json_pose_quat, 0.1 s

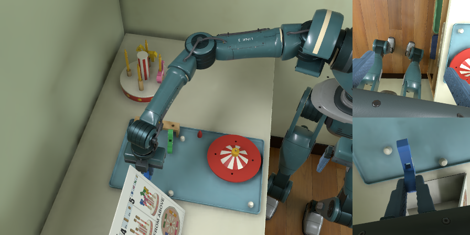R 469 -557 900, -1 -1 -100, -20 98 -1, 15. L 349 -47 1060, 0 0 -100, 0 -100 0, 110. Base. Camera 877 -272 1870, -53 -24 -82, -40 91 -1
{"right": {"position": [0.469, -0.557, 0.900], "rotation": [0.006, 0.103, -0.995, 0.004], "gripper": 0.015}, "left": {"position": [0.349, -0.047, 1.060], "rotation": [0.000, -1.000, 0.000, 0.000], "gripper": 0.110}, "base": [0.000, 0.000, 0.000]}

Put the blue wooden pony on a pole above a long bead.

{"right": {"position": [0.469, -0.557, 0.911], "gripper": 0.000}}
